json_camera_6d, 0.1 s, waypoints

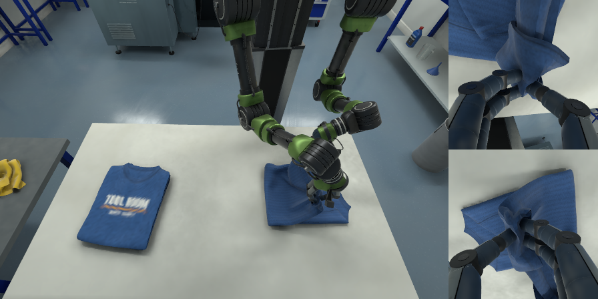R 313 161 729, 0 59 81, -98 -16 12, 3, tips 0 -16 144, 12 4 147, -12 4 147. L 314 6 841, -37 53 76, -91 -5 -41, 0, tips 0 10 144, 12 -8 146, -12 -6 146. Base. Camera 1677, 0 -58 -81
{"right": {"position": [0.313, 0.161, 0.729], "rotation": [-0.204, 0.794, -0.573, -0.979, -0.165, 0.121], "gripper": 0.003, "thumb": [0.000, -0.016, 0.144], "index": [0.012, 0.004, 0.147], "middle": [-0.012, 0.004, 0.147]}, "left": {"position": [0.314, 0.006, 0.841], "rotation": [0.182, 0.846, -0.501, -0.909, -0.049, -0.413], "gripper": 0.000, "thumb": [0.000, 0.010, 0.144], "index": [0.012, -0.008, 0.146], "middle": [-0.012, -0.006, 0.146]}, "base": [0.000, 0.000, 0.000]}

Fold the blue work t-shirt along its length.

{"right": {"position": [0.315, 0.161, 0.729], "rotation": [-0.204, 0.796, -0.570, -0.979, -0.168, 0.117], "gripper": 0.000, "thumb": [0.000, 0.001, 0.137], "index": [0.012, -0.011, 0.139], "middle": [-0.012, -0.011, 0.139]}, "left": {"position": [0.317, 0.006, 0.841], "rotation": [0.182, 0.846, -0.500, -0.908, -0.050, -0.415], "gripper": 0.000, "thumb": [0.000, -0.006, 0.136], "index": [0.012, 0.004, 0.140], "middle": [-0.012, 0.009, 0.140]}, "base": [0.000, 0.001, 0.000]}
